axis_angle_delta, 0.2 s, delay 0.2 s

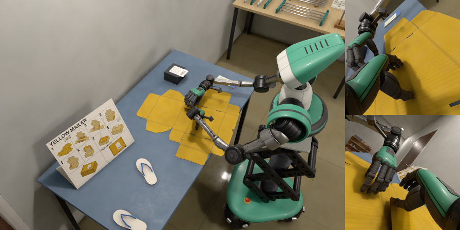R 583 -45 59, 22 67 -70, 22 67 71, 36, tips 15 21 125, 21 72 125, 4 72 125, -12 72 122, -28 74 109. L 504 33 17, 1 -1 -100, 1 100 -1, 81, tips 15 1 124, 21 -94 125, 4 -95 126, -12 -95 122, -28 -95 107. Base. Camera 207 1252 1462, 24 -62 -74, -93 -37 0

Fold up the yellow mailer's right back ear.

right position: 0.3 -0.1 -0.2; rotation: 0.30 0.95 -0.06 0.1; gripper: 3.6; thumb: -0.1 -0.1 0.1; index: 0.0 0.0 0.0; middle: 0.0 0.0 0.0; little: 0.0 0.0 0.0
left position: -0.1 0.1 -1.2; rotation: 0.75 0.66 0.00 1.0; gripper: 8.2; thumb: 0.0 -0.1 0.0; index: 0.0 0.1 0.1; middle: -0.1 -0.6 0.0; ring: 0.0 0.0 0.0; little: 0.0 0.0 0.0
base: 0.0 0.0 0.0
